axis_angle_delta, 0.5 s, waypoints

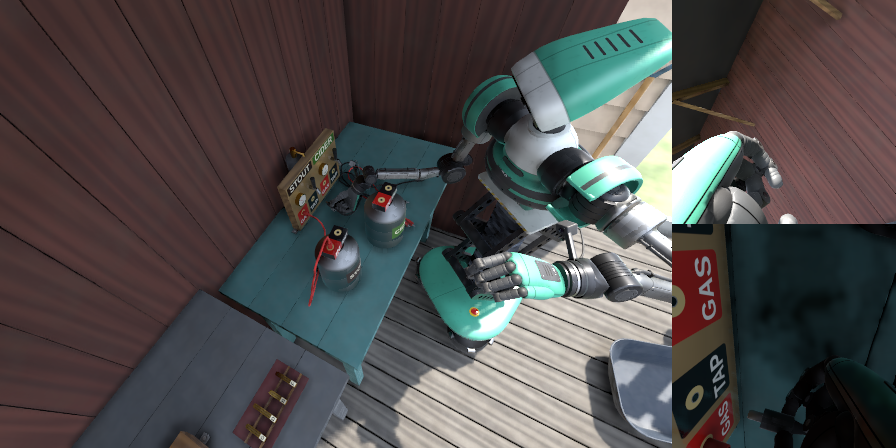R 606 -334 832, 99 9 -13, -12 -13 -98, 3, tips 16 34 106, 19 59 108, 6 45 63, -10 43 56, -22 42 51. L 497 335 1340, 78 -27 -57, -53 19 -82, 14, tips 17 -27 106, 17 -68 107, 7 -44 74, -10 -40 66, -22 -39 59. Base. Camera 748 513 1898, -11 -58 -81, -94 33 -11

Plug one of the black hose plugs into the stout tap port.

right position: 3.2 -3.2 0.4; rotation: 0.69 0.61 0.39 7.9; gripper: 0.0; thumb: 0.5 2.4 -1.6; index: 0.5 -2.4 -1.7; middle: 0.0 0.0 0.0; ring: 0.0 -0.1 0.0; little: 0.0 0.0 0.0
left position: 0.0 0.0 0.0; gripper: 1.4; thumb: 0.0 0.1 0.0; index: 0.0 0.0 0.0; middle: 0.0 0.0 0.0; ring: 0.0 0.0 0.0; little: 0.1 0.0 -0.1
base: 0.0 0.0 0.0
